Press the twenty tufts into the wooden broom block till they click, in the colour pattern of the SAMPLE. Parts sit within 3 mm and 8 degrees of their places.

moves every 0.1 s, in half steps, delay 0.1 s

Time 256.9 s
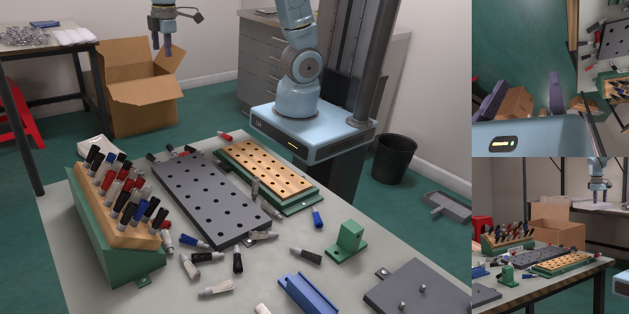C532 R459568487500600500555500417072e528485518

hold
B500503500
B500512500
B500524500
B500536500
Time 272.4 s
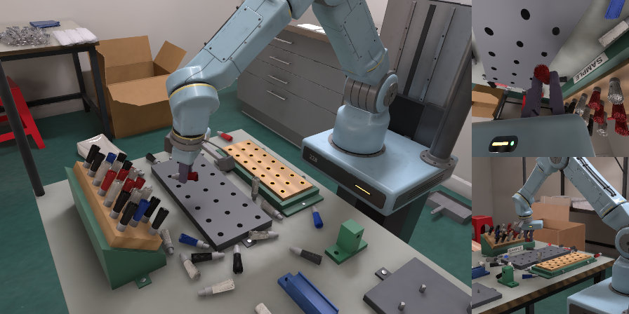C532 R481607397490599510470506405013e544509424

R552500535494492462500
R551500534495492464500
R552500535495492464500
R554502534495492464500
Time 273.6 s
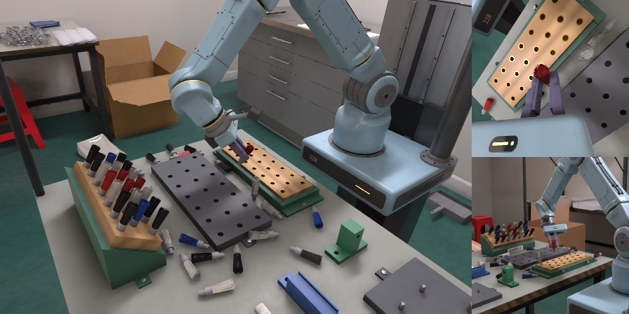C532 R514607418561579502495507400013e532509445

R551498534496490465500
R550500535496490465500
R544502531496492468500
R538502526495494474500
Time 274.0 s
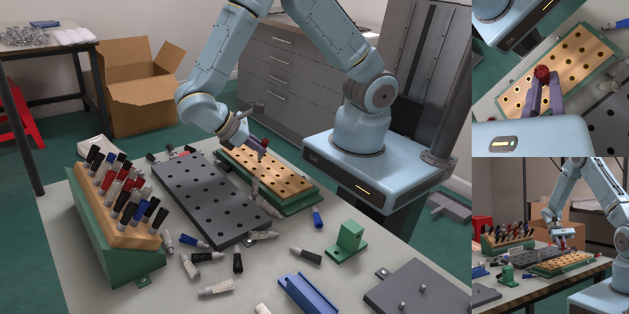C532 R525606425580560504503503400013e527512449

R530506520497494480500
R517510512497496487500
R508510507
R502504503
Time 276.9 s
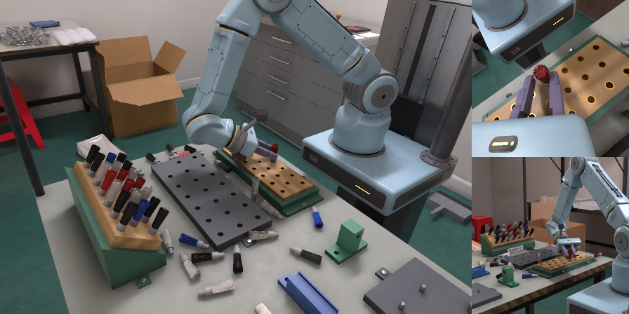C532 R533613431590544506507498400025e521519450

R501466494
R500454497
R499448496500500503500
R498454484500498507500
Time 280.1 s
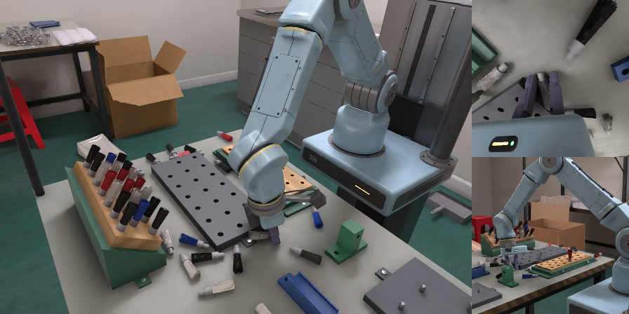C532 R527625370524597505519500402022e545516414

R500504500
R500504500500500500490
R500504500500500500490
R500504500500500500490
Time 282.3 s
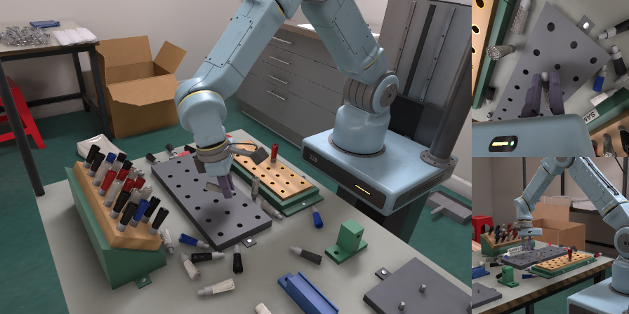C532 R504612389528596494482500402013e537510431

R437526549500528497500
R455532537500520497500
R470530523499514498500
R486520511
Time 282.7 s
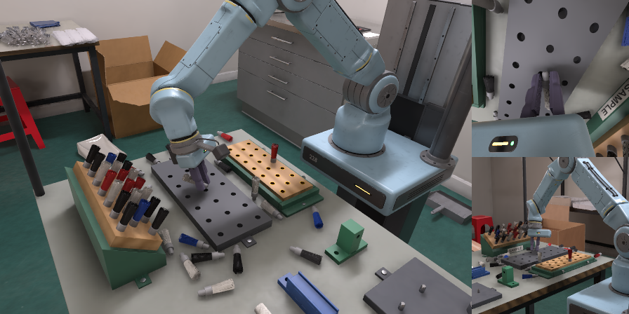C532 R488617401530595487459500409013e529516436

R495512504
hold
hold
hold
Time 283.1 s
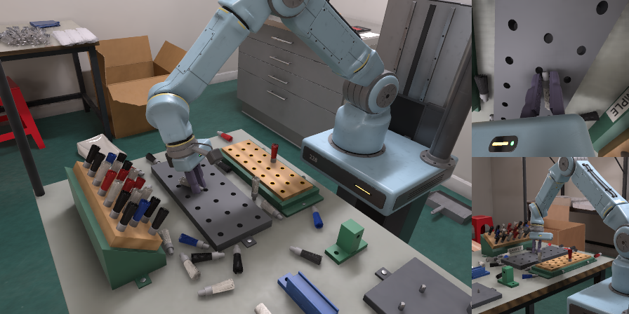C532 R486620403529595486456500410013e527518436

R500500500500500500510
hold
hold
hold
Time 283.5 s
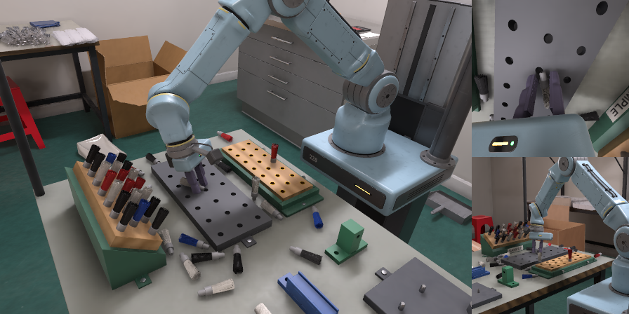C532 R486620403529595486456500410024e527518436

R499498496
R495492491
R492482493499502496500
R488466501494502489500
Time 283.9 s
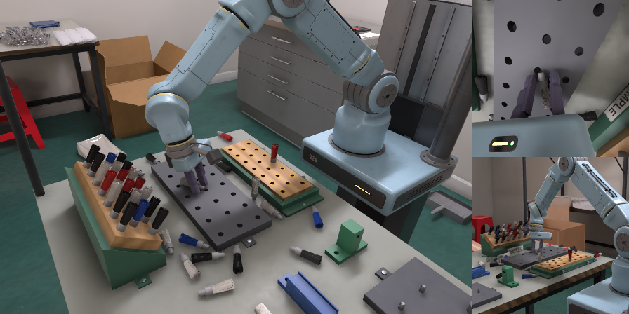C532 R486620402529595486456500410024e527518436

R482456509490500480500
R475454514486500473500
R471464518486502468500
R471476518483502468500
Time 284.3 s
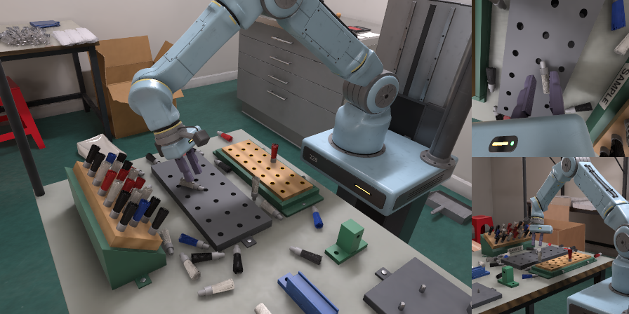C532 R482611403541589479455500411024e523520441

R472488516484502469500
R474498515486502473500
R480506510487500477500
R486512508491500485500
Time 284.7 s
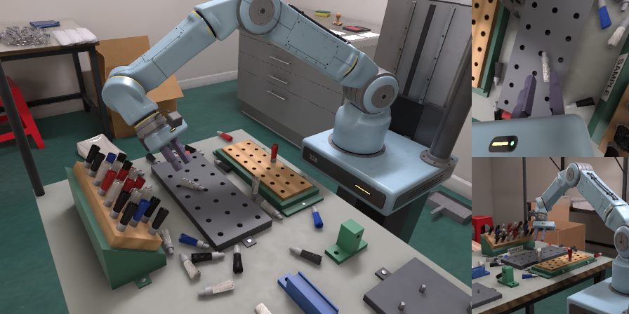C532 R476607406559575470454500411024e513531448

R492512503495500491500
hold
hold
hold
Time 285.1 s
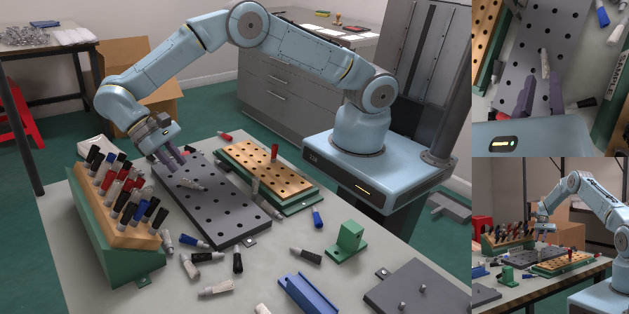C532 R474609407565568466454500411024e509538450

hold
R514518495500504500500
R528534491500508500500
R529536488
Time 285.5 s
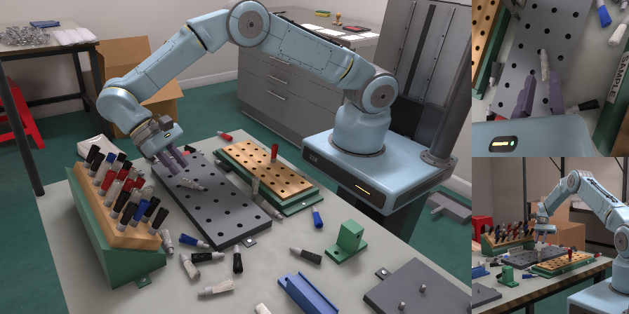C532 R476612407564568465452500412024e510537450

R520530490
R515528491
R511524494
R506516498
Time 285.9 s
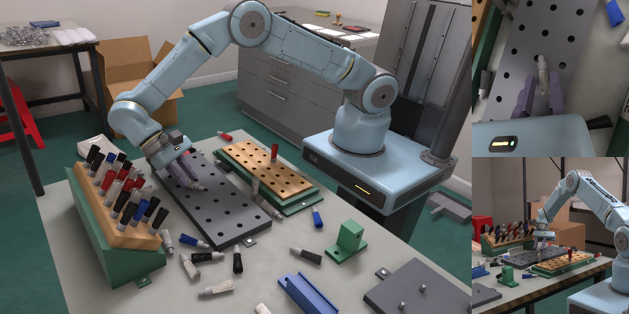C532 R480618405564568464451500413024e510537448

R502506499
hold
R500504500500500500477
hold
hold
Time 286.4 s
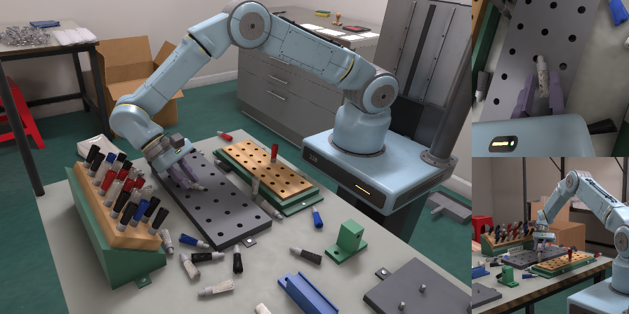C532 R481620405564568464451500413024e510537448

hold
hold
hold
hold
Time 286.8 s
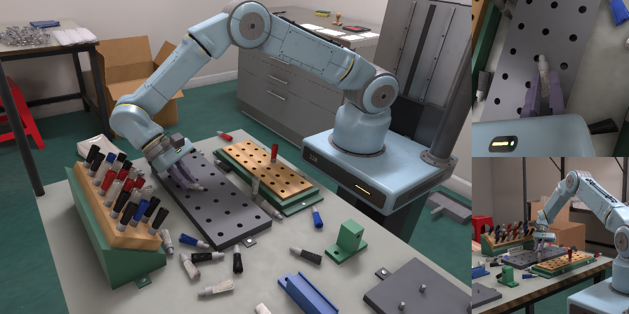C532 R481620405564568464451501413014e510537448

hold
R502482499
R503460500503502500500
R509446505508506504500
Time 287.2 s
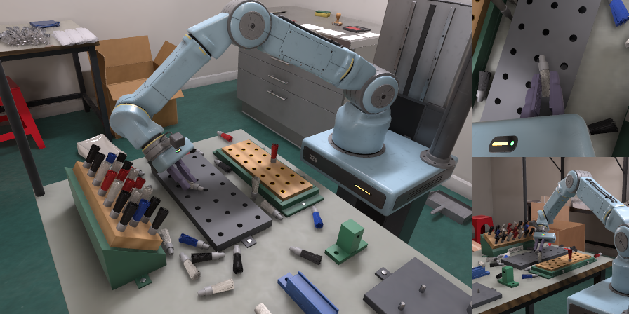C532 R481618405564568464451500413013e510536448

R519450508515508509500
R529460511521512514500
R535474513525516516500
R539490515528516516500
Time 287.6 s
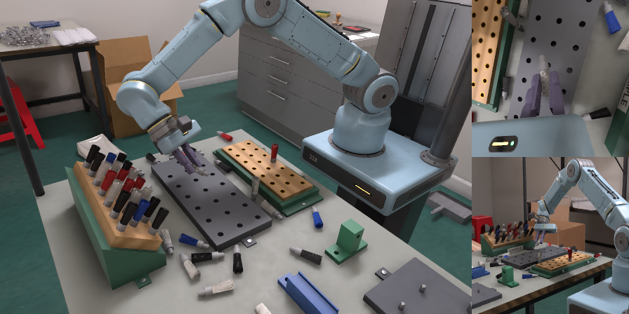C532 R485608406557575468445506417013e519523447

R539498515529516518500
R539500515529516518500
R539500515529518518500
R537500515529518518500
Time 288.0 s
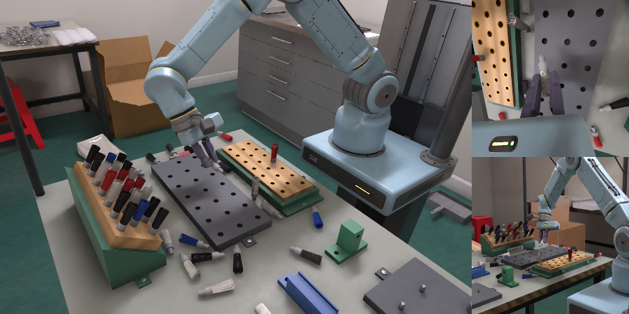C532 R493607409543588478434514426013e532511441

R537500515529516518500
R539500515529516518500e556470477
R539500515529518518500
R539500515529518518500
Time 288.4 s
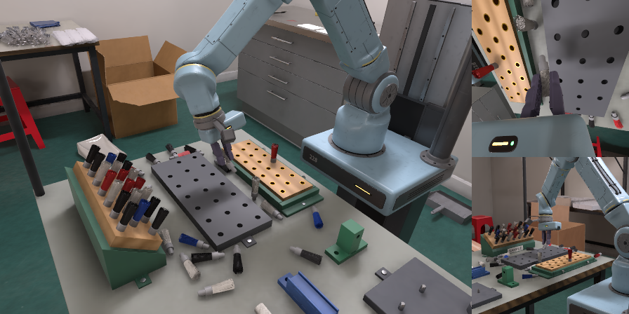C532 R502607413529596494423519439013e544503436

R539500515529516518500
R539500515531516517500
R539500515528518516500
R539500515529518518500
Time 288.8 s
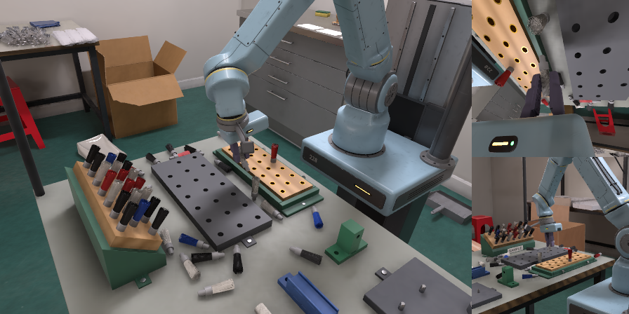C532 R509607416517598510414520452013e556499429

R539498515529518518500
R538500514529518518500
R539500515529518518500
R542500515529516518500
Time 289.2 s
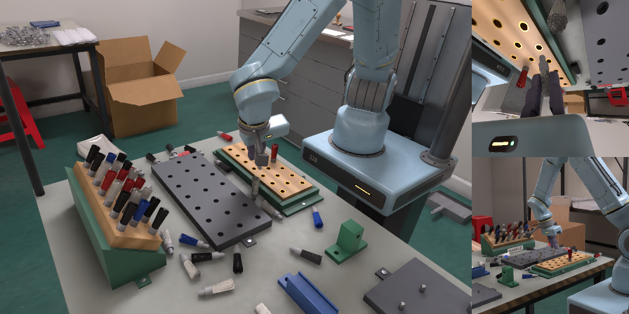C532 R519607419506595532406515471013e568498422

R541500517529516518500
R539500515529518518500
R539500515528518516500
R535500513527516515500
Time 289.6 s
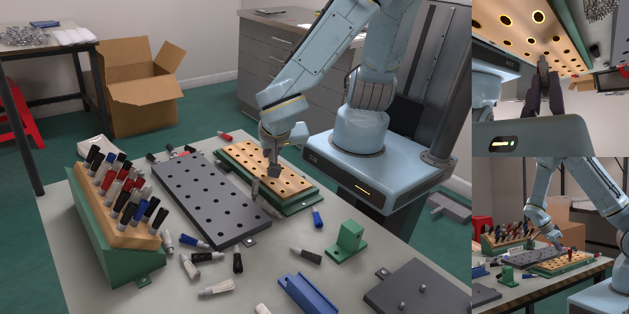C532 R527607423499587549402508483013e579500412

R531502511523514513500
R523508507517510509500
R514510505510506507500
R505508504
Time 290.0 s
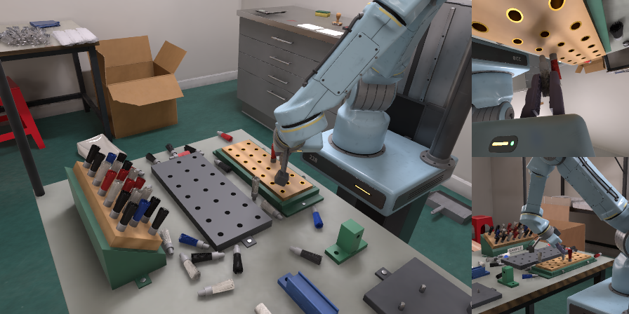C532 R534607425496577564400499495013e586505405

hold
hold
hold
R502504499
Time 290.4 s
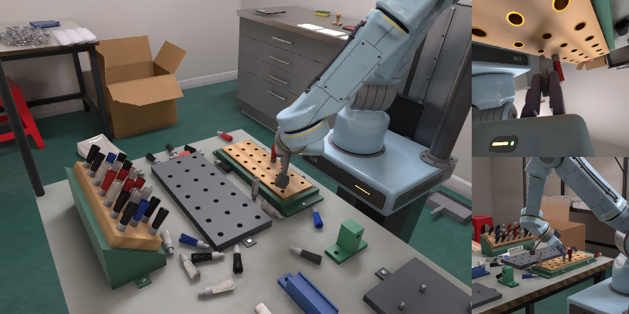C532 R535608426496575567400497497013e587506403

R500508500
R500510500
R500512500
R500514500
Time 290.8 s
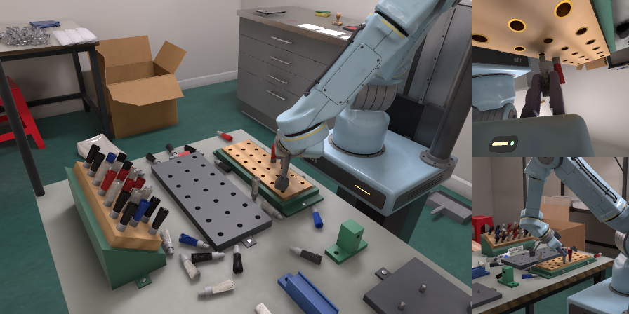C532 R535610426496575567400497497013e586507402

R500516500
R500518500
R500518500
R500518500
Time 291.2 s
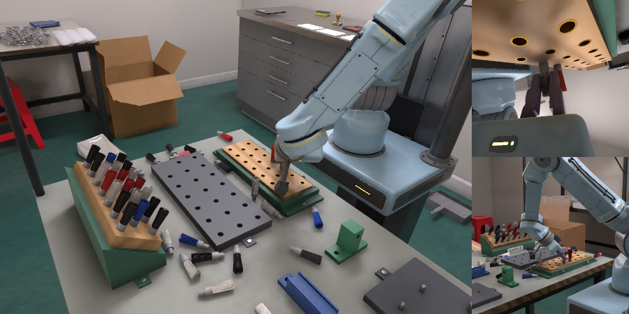C532 R535613426496574567400497497013e585509400

R500522500
hold
hold
hold
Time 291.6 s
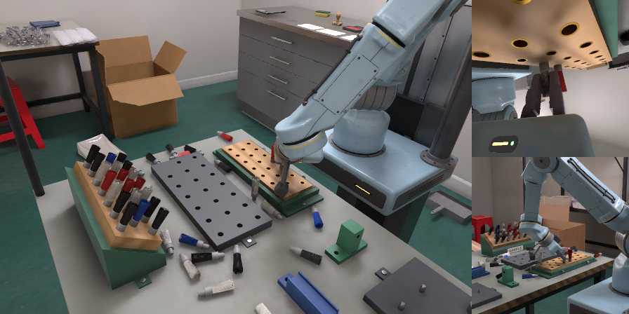C532 R535613426497574568400498497013e585510399

R500510500
R500500500497500502500
R500498500
hold
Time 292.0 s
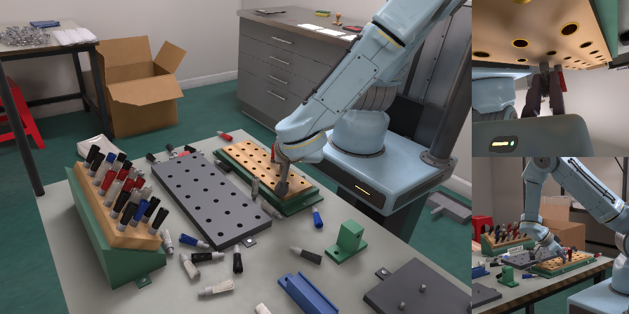C532 R535613426497574567400498497013e585510399

hold
R500498500498500501512
hold
hold
hold
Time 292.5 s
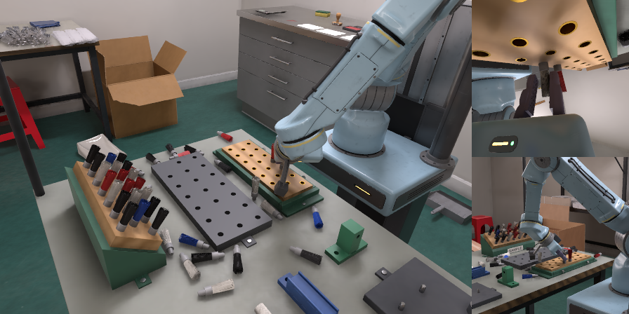C532 R535613426497574567400498497021e585509400

R498496501
R494492499502500499500
R489482489
R484466469497500500500
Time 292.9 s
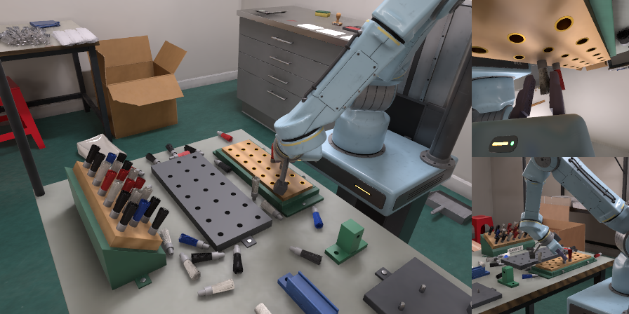C532 R534612425497574567400498497025e585509400

R477454447490500500500
R471448426486498498500
R467454414486498498500
R466468413486500498500
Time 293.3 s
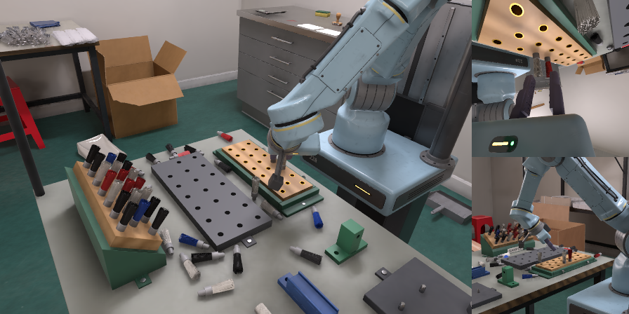C532 R529602413497579561400499496025e585505404

R464482411486500498500
R464492411486498498500
R467498414484498499500
R466502413484498499500
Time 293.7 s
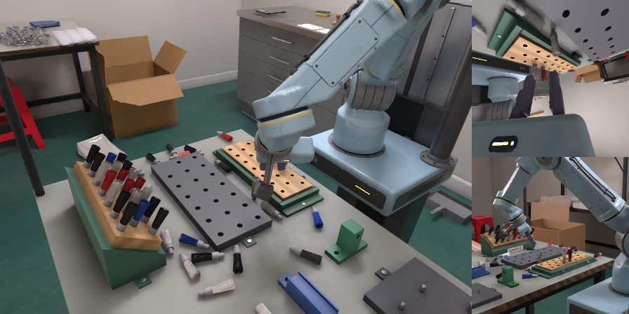C532 R521598393498585552400500496025e581508402

R466506413486498498500
R467510412486498498500
R464522411484498499500
R464536411484500499500
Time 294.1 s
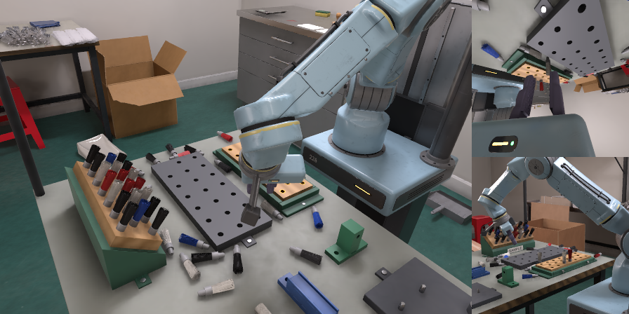C532 R514599374498590543400500495025e575515397

R467548417486500498500
R472550428487498500500
R478546441490498500500
R483540458493498500500
